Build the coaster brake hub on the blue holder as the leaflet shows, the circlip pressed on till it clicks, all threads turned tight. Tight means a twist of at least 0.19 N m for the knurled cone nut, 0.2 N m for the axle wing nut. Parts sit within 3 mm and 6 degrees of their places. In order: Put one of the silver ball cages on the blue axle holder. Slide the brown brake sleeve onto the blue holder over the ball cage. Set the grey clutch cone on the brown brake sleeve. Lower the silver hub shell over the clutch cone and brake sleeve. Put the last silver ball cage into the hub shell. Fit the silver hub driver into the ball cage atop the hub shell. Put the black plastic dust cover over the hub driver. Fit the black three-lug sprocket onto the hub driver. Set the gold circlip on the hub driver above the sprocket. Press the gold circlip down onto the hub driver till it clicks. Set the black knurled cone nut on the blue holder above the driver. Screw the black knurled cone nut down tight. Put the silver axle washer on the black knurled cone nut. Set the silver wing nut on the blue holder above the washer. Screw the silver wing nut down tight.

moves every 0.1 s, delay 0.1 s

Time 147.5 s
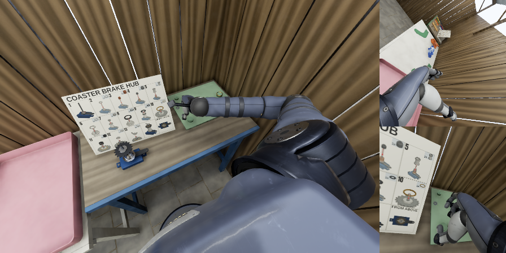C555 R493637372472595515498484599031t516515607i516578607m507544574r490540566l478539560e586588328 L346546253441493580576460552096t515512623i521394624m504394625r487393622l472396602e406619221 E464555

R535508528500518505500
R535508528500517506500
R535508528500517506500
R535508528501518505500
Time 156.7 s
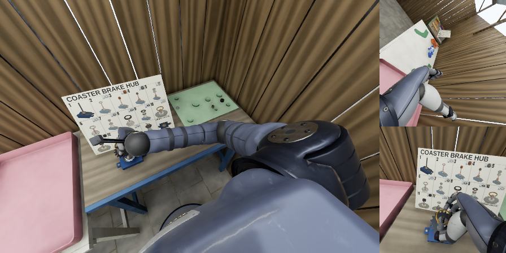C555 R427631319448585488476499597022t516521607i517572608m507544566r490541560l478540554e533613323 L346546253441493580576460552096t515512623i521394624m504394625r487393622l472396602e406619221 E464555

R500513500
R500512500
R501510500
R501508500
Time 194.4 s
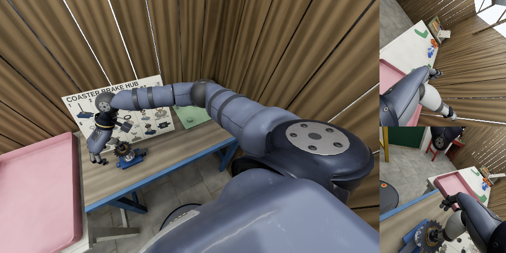C555 R421631310501600502439502421058t518506625i524579625m506579625r490540566l479540559e510581341 L346545254441492580576460552096t515512623i521394624m504394625r487393622l472396602e405619223 E464555

R495512515497493502500t484518498
R498512516497492501500t481517498
R500513515498492501500t480512498i500499500m500499500
R503513512498493501500t488507499i500495500m500495500
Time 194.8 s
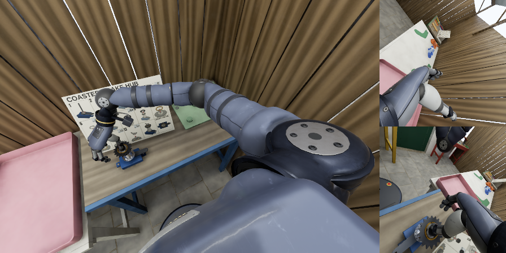C555 R422631313501600502445502416045t524519625i524579625m506579625r490540566l479540559e508581341 L346545254441492580576460552096t515512623i521394624m504394625r487393622l472396602e404619223 E464555

R505513509498493501500t490502500m500495500
R505513510498494501500t491496501i500495500m500495500
R505512512t492496501i500499500m500499500
R505512513t493499500i500498499m500498499r500500499l500500499
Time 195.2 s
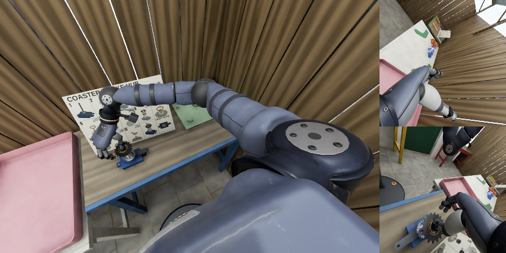C555 R425631315500600502451501413029t523530623i524574625m506574625r490540566l479540559e512581341 L346545254441493580576460552096t515512623i521394624m504394625r487393622l472396602e405619223 E464555

R504512513t491490502i500498500m500498500r500499500l500499500
R503511512498499500500t490485503r500499500
R503510511497500501500t489482505i500501501m500500501r500500501
R502510510497500501500t492489505i500495500m500495500
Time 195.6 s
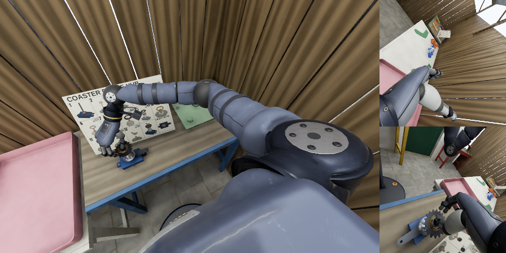C555 R427632317499600499452499412019t522538620i524572625m506572625r490540566l478539559e514582342 L346545254441493580576460552096t515512623i521394624m504394625r487393622l472396602e405619223 E464555

Rt493490505
Rt493492504i500494500m500494500
Rt493492504i500495500m500495500
Ri500495500m500495500
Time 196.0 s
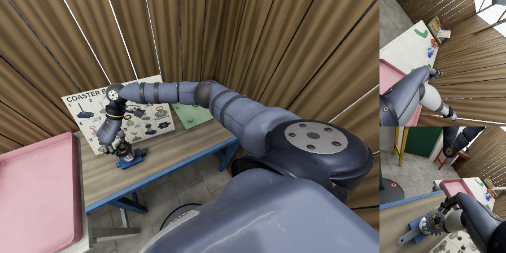C555 R427632318498600497452496412010t523542620i524567626m506566626r490540566l478539559e514582341 L346545254441493580576460552096t515512623i521394624m504394625r487393622l472396602e405619222 E464555

Rt492491504i500494500m500494500
Rt492492504i500494500m500495500
Rt492493504i500494500m500494500
Ri500494500m500494500
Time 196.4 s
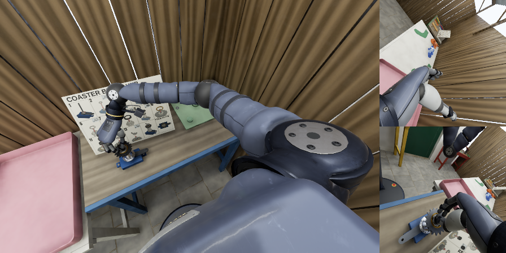C555 R427632318498600497452496412001t523543621i524560626m506560626r490540566l478539559e514582341 L346545254441493580576460552096t515512623i521394624m504394625r487393622l472396602e405619222 E464555

Rt492494503i500494499m500499499
Rt492495503i500494500
Rt492496503i499494500
Rt492497502i499495499
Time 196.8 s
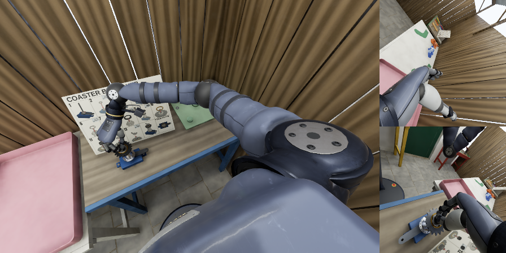C555 R427631319498600497452496412000t523544622i525555627m506559625r490540566l478539559e514582342 L346545254441493580576460552096t515512623i521394624m504394625r487393622l472396602e405619222 E464555

Rt492498502
Rt492495501i499494498
Rt494511495i496486495m500491496r500500498l501501499
Rt497525486i494478491m499484492r500500497l501501497
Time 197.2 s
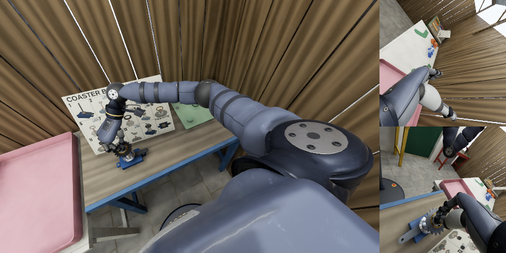C555 R427631319498600497452496412000t523545623i525555627m506560625r490540566l478539559e514582342 L346545254441493580576460552096t515512623i521394624m504394625r487393622l472396602e405619222 E464555

Rt499534479i492474488m499480489r500500497
R499512503r500500497l501500497
Rt498532480i493474487r500500497
Rt498529481m503485491r500500497l500500498
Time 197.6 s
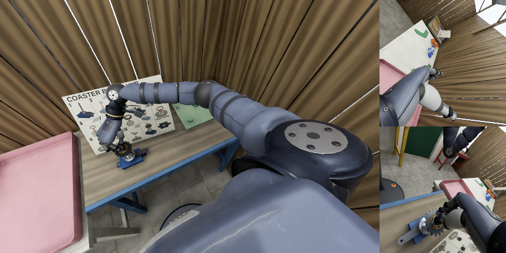C555 R427632318498600497453496412000t523549621i526555627m502554623r490540563l479539556e515582342 L346545254441493580576460552096t515512623i521394624m504394625r487393622l472396602e406619222 E464555

Rr500500497l500500498
Rl500500498
Rr500501497l500501498
Rl500501498
Rr500501498
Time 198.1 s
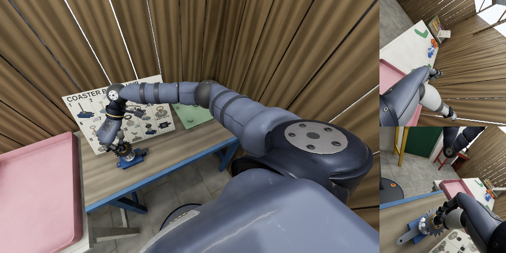C555 R427632318497600497453496412000t524549620i526556627m502554623r490540559l479540553e515583341 L346545254441493580576460552096t515512623i521394624m504394625r487393622l472396602e406619222 E464555

Rr500501498l500501499
hold
Rr500501499l500501499
R501510505500507499500r499502499e507499503
R502510505500518499500e517500506
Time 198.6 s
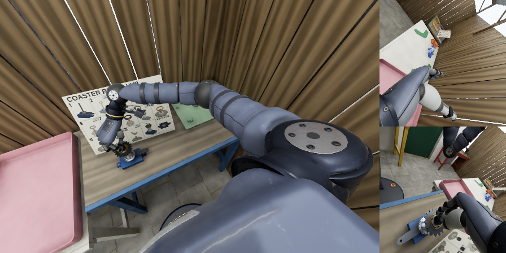C555 R427632318497600497451496413000t524549620i526556627m503554623r490542556l478542551e515583342 L346545254441493580576460552096t515512623i521394624m504394625r487393622l472396602e406619222 E464555

R502510505500529498500
R502510505500537498500
R503510505500539499500
R504510505500535499500
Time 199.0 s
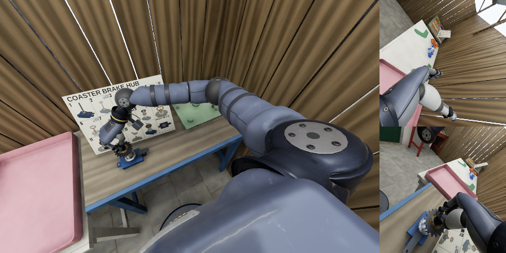C555 R427632318496600498418496443000t523550620i526556627m503554623r490543556l478542551e524582344 L346545254441493580576460552096t515512623i521394624m504394625r487393622l472396602e406619222 E464555

R504510505499527498500i491473487
R505510505499515498500
hold
hold
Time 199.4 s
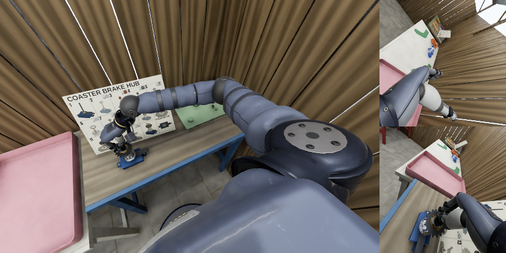C555 R427632318495600499404495471000t521550620i526556627m503553623r490543556l478542551e529582345 L346546254441493580576460552096t515512623i521394624m504394625r487393622l472396602e406619222 E464555

R506509505500499498500t500526483i492475488
R506510505500487498500t499521488i493477490m502489494r500500501l500500501
R506509505500477498500t496501498i497493495m503500498r501497503l501498503
R506509505500483499500t494478504i500510499m503513502r501497506l501497505
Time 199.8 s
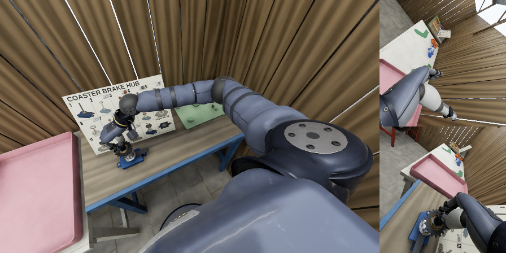C555 R427632318495600498409495459000t521551620i524557627m503553623r490543556l478542551e528582345 L346546254441493580576460552096t515512623i521394624m504394625r487393622l472396602e406619222 E464555

R505509505500494499500t494470505i501513498m502517502r500499505l501498504
Rt492466506m501517503r500500504l500499503
Rt491462506i499506499m501508501r500500502l500500502
Rt490459506m500502501r500500502
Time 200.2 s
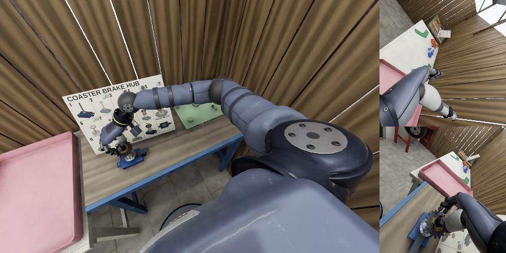C555 R427633317495600498414495449009t522546618i525570625m506571625r490541562l478539556e527582345 L346546254441493580576460552096t515512623i521394624m504394625r487393622l472396602e406619223 E464555

R505507510501499498500t488456505i499501500m500499500r500500502l501500502
R505510508501493498500t488461503r500500502
R503512504500485499500t494478501r500500502l500500502
R500502501500475500500t502511501
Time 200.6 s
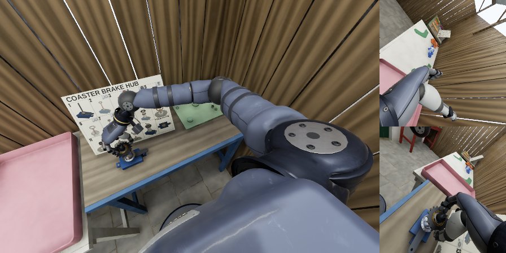C555 R428634318497600498418497443053t510502623i524571625m506571625r490540565l479539558e526581344 L346545253441493580576460552096t515512623i521394624m504394625r487393622l472396602e406619221 E464555

R500499498500469500500t505504501i500496500m500496500
R499498498500472500500t505505500i500495500m500495500 L500500497
R500499500500480500500t503505500i500495500
R501500501500490500500t501506500i500495500m500495500
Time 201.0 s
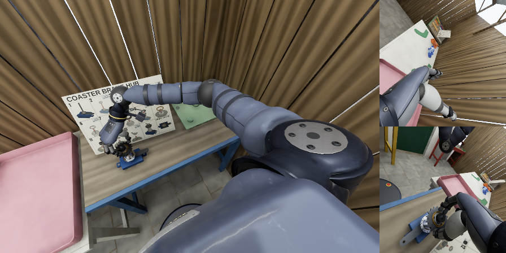C555 R428634319498600497447496415043t514509624i524567625m506567625r490540566l478539559e518582342 L346546253441493580576460552096t515512623i521394624m504394625r487393622l472396602e406619222 E464555

R501500501500497500500t500507500i500495500m500495500 L501500502
Rt500507500i500495500m500495500
Rt500507500i500495500m501500500
Rt500506500i499500500m500501500
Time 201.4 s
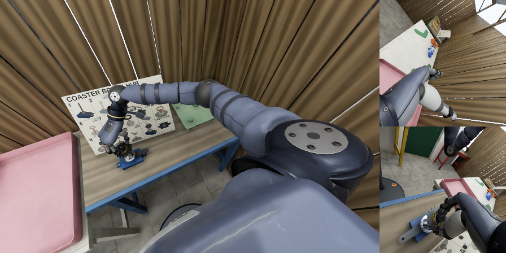C555 R428634318498600497452496412030t515518624i524562626m506563626r490540566l478539559e516582341 L346545254441493580576460552096t515512623i521394624m504394625r487393622l472396602e406619222 E464555

Rt500506500
Rt500506500
R500501500500502500500t500506500
R500501500500511500500t500506500i500499500e509498504
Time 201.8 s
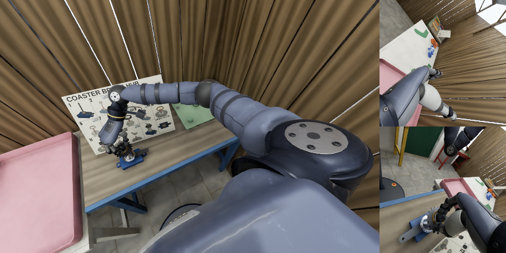C555 R428634318498600497452496413024t515525624i523563626m506564626r490540566l478539559e516582341 L346545253441493580576460552096t515512623i521394624m504394625r487393622l472396602e406619222 E464555

R500500500500521500500t500506500
R500500500500531500500t501512497i499493498m500494498r500500499l501500499
R501501499500538500500t502522492i498487495m499488495r500500497l501500497
R501500499500537501500t504531487i498483493m499485493e523506503
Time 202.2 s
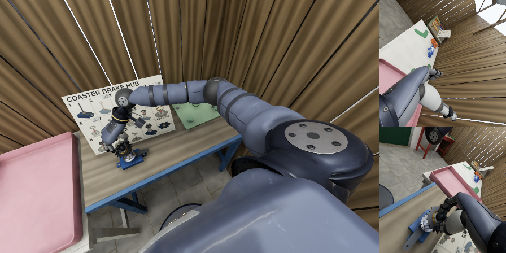C555 R428635319498600498423497436019t514529624i523562626m506563625r490540565l479539559e523582343 L346546254441493580576460552096t515512623i521394624m504394625r487393622l472396602e406619221 E464555

R500500499500531501500t506533485i497481492m499484492r500500497l501500497
R499499500500522500500t508536483i497480492m500482491r500500497l501501498
R499499500499510500500t510538481i496479491m499481490l500501498
Rt508532486i497482493m499484492r500500497l500500498
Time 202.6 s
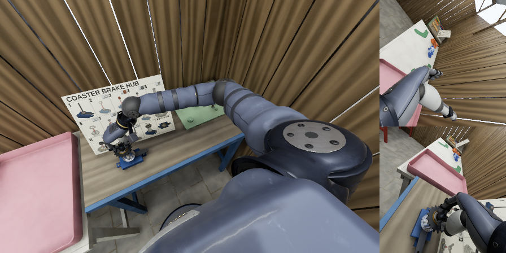C555 R428634319497600499404497471016t512531624i525561625m507562625r490540561l480539555e530583344 L346545254441493580576460552096t515512623i521394624m504394625r487393622l472396602e406619222 E464555

Rt508527489i496486494m499486494l500500498
Rt508531487i496483493m502486494r500501497l500501498
R500499499500506500500t507532486i495482493l500501498
R500500499500516500500t506530487i496483493m500487494r499501498
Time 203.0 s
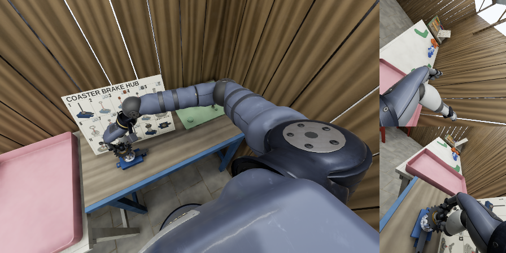C555 R428634319497600499404496473016t514530624i525561625m506561625r491541558l479540553e530583344 L346545253441493580576460552096t515512623i521394624m504394625r487393622l472396602e406619221 E464555

R500500498500528500500t507533485i496481492m499485493r499501498l500501499e503522490
R500500498500540500500t508537482i496479491m499483492e498533482
R500500499500544500500t508538481i495478490m499482491r500501499
R499499499501537500500r500501499
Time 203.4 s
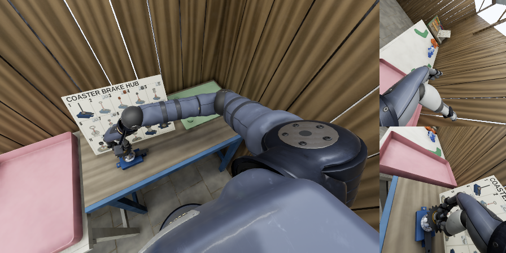C555 R428635319497600500402497520016t514531624i525561625m505561625r490542556l478541551e530592340 L346546253441493580576460552096t515512623i521394624m504394625r487393622l472396602e406619221 E464555

R499499500501524500500i497477490
R500499500500511500500m503485492
hold
Rt502538481m502486492
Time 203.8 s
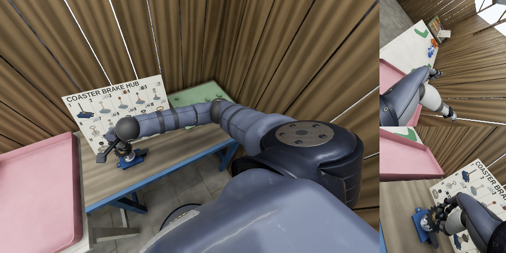C555 R428635319497600501412497548014t519531624i528560625m505559624r490543556l478541551e527598335 L346546253441493580576460552096t515512623i521394624m504394625r487393622l472396602e406619221 E464555

hold
R498499498501505500500
R499499499500515500500
R499499499500528500500
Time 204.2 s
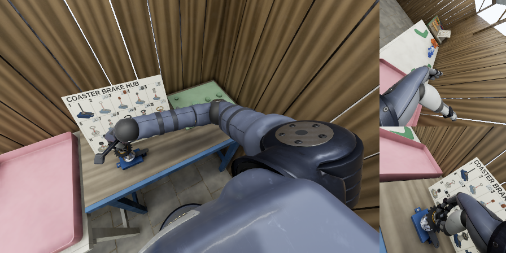C555 R428635319497600502415496553014t516531624i529559625m505561625r490543556l478541551e526598335 L346546254441493580576460552096t515512623i521394624m504394625r487393622l472396602e406619222 E464555

R498500500500541500500i491479490m500482491e468514478
R499500500500544500500
R499499501501537499500
R500499501501524499500t509538481
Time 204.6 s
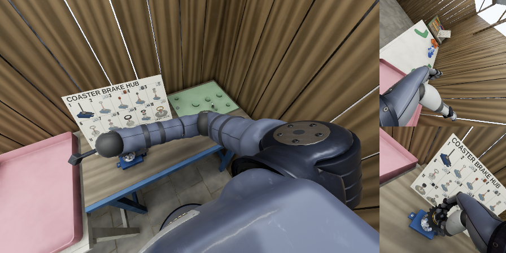C555 R428635319498600503457497590014t513531623i528558624m508563625r490543556l478541551e515604327 L346546254441493580576460552096t515512623i521394624m504394625r487393622l472396602e406619222 E464555

R500499501500511500500
hold
Rt513538481
Rt513536482m497481491
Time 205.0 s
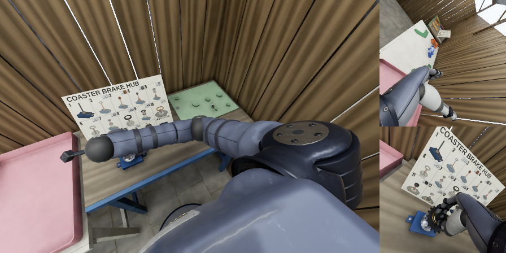C555 R428634319498600503471497596014t512531623i528558624m508563625r490543556l478541551e509606322 L346546253441493580576460552096t515512623i521394624m504394625r487393622l472396602e406619222 E464555

R500499500500505499500t512531486i492482492m497484493l500501499
R500499500500514500500t511535483i492480490m497483491r500501500
R499500499500520500500t509530487i493482491m499487493e481486502
R499500499500522500500t506532486i495480491e473455523
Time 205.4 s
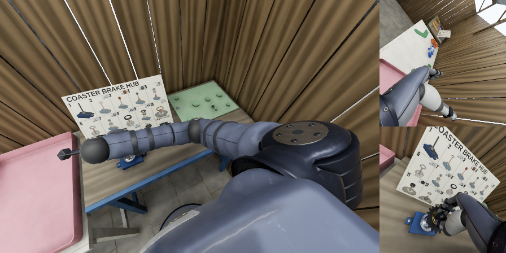C555 R428634319499600503485497599015t518530624i525561625m504560624r490543556l478542550e507606320 L346546253441493580576460552096t515512623i521394624m504394625r487393622l472396602e406619221 E464555

R500499500500519500500t504534484i495477490m501486493e476451524
R500499501500510499500t502537481i497475489m501484492
Ri500476489
Rt499538481i502477490
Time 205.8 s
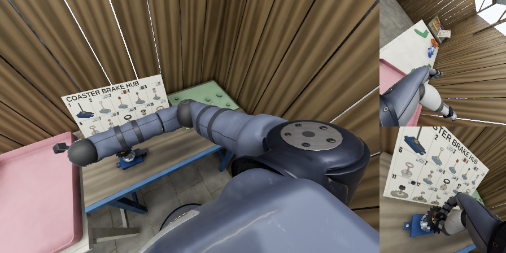C555 R428634319500600504506496600016t523531624i518563625m506560624r490543556l478542550e499591327 L346545254441493580576460552096t515512623i521394624m504394625r487393622l472396602e406619222 E464555

Ri500476490m499486493l500499501
R498499500500494500500t498522492i500486495m499492496
R499499500500481500500t500502500i502498500m500499500l500501500e512491514
R500499499500477500500t500499500i503501500m501502500l500501499
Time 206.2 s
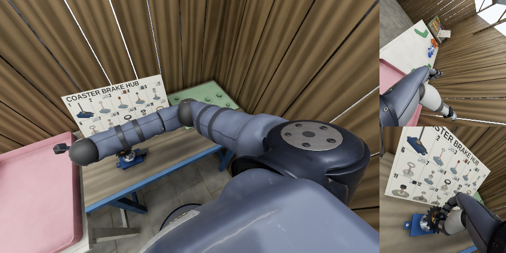C555 R428634319500600504499496600016t523530624i518563625m505559624r490543556l478542551e499591328 L346545254441493580576460552096t515512623i521394624m504394625r487393622l472396602e406619222 E464555

R499500499500487500500t500498500i501502500m501503500
R499500499500491500500t500497500i500503500m501504500
R499500499500483500500t498494500i500507500m501508500r500499502l501499502
R500500500500471500500t495495500i502506500m500509500r500498503l500499503e523488519
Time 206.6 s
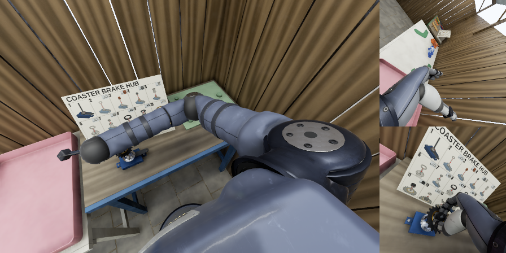C555 R428634319499600504476496597023t523527624i520566626m506564625r490543556l477543550e504588332 L346546253441493580576460552096t515512623i521394624m504394625r487393622l472396602e406619222 E464555

R502500501500458500500t494497500r500498507l501497505
R502500502499449500500t494499501i501500500m500502501r500499504l500499504
R502500501499446500500i502499500l501497504e541477523
R501500500499448500500t498500500r500500502l501498503
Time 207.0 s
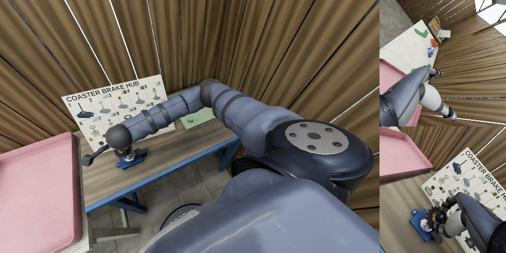C555 R428634319498600502421497561034t517523625i521571626m507572625r490541562l478540555e517582341 L346545253441493581576460552096t515512623i521394624m504394625r487393622l472396602e406619222 E464555

R500500499499452500500i502500500l501499503e522469515
R500500499499456501500r500500502e508465511
R500499501499462501500t499500500r500500502
R500499502499468501500l500501501
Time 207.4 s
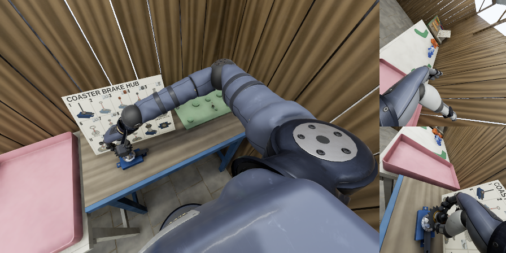C555 R428635318497600501400497495033t516523624i524571626m507571626r490541564l479539559e526569348 L346546253441493580576460552096t515512623i521394624m504394625r487393622l472396602e406619222 E464555

R500499502499471500500
R499499501500471500500r500499501l500500501
R499499500500470500500e494521495
R500500499499468500500e492534491
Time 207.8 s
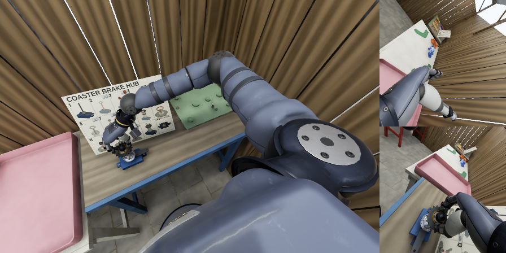C555 R428634319497600499412497452033t515523624i524571626m507571626r490541566l479539560e524563349 L346546254441493580576460552096t515512623i521394624m504394625r487393622l472396602e406619222 E464555

R501500500499467500500t500504500i500496500m500496500e488534488
R500500500500469501500t500505500i500494500m500494500
R500501499500473501500t500505500i500494500
R500500499500483500500t500505500i500494500m500494500
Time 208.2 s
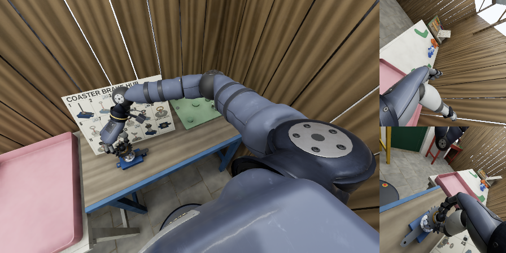C555 R428634318498600497444496418025t515526624i524566626m507566626r490540566l479539560e519576344 L346546253441493580576460552096t515512623i521394624m504394625r487393622l472396602e406619221 E464555

R500500500t500499500i500494500m500494500
Rt500499500i500494500m500494500
Rt500503499i500498499m500498499
Rt501519495i499493497m499493496r500500499l500500499
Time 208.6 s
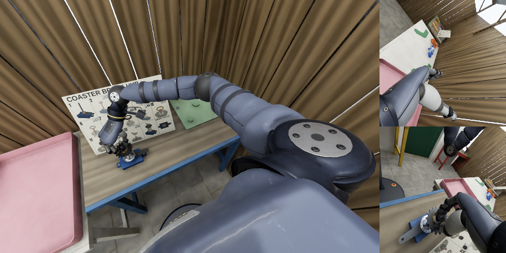C555 R428634318498600497452496412021t515525625i524561626m507562626r490540566l479539560e515577343 L346546254441493580576460552096t515512623i521394624m504394625r487393622l472396602e406619222 E464555

Rt503534487i497486494m499486492r500500497l501500497
Rt505544479i496479491m498480489
R500500500500501500500t505542479m499479489r500500497l501501497
R499499500500510500500t505540480i496478491r500500497l501501497
R498499499500520500500t503538480i496478490m506483491
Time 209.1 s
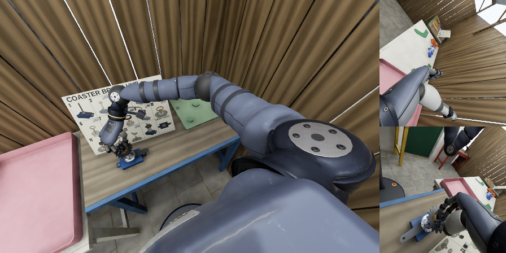C555 R428635319499600497452497413013t516531624i524561625m500558624r490540563l479539557e515576343 L346546253441493580576460552096t515512623i521394624m504394625r487393622l472396602e406619221 E464555

R498499499500529501500t502538481i496477490r500500497l500500498
R499500500500535500500e523488510
R502500499500535500500t501541480m496482491r500501497l500500498
R502500499500531500500
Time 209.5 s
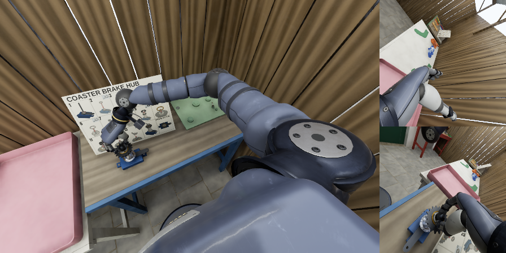C555 R428634319498600498421497439017t516529624i519562625m509560625r490540559l479540554e524574346 L346546253441493580576460552096t515512623i521394624m504394625r487393622l472396602e406619221 E464555

R501500500500525500500
R501500500500515501500r499501498l500501499
Rt505538483i503477491m499483492l500501499
Rt504530488i504481493m500487494l500501499
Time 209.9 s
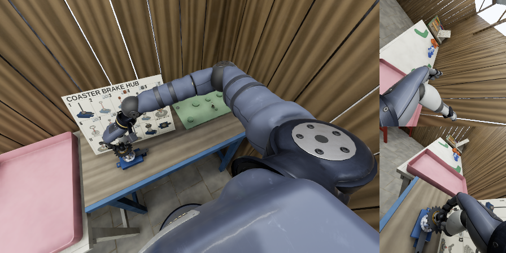C555 R428634319497600499404496471017t513529624i517562625m506561625r490541557l479540552e528571348 L346545254441493580576460552096t515512623i521394624m504394625r487393622l472396602e406619222 E464555

Rr500501499l500501499
R500500500500502500500t504533486i500479492m500486493r500502499
R500500500500511499500t503529489i498483494m499486494
R501500499500523499500t504531487i497483493m499486493e503512497
